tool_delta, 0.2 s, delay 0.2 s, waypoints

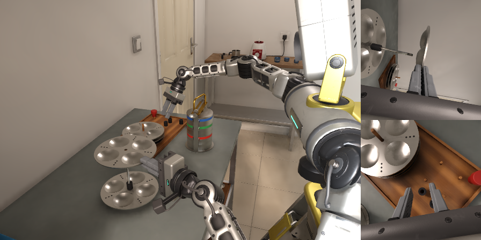R -82 513 1153, -44 87 -24, -49 0 87, 34. L -104 413 610, -75 0 66, 0 -100 0, 3. Base. Camera 581, -1 43 90, 100 2 0

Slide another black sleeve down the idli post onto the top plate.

R481500530500500500500 L504480501500500500497 B500500500
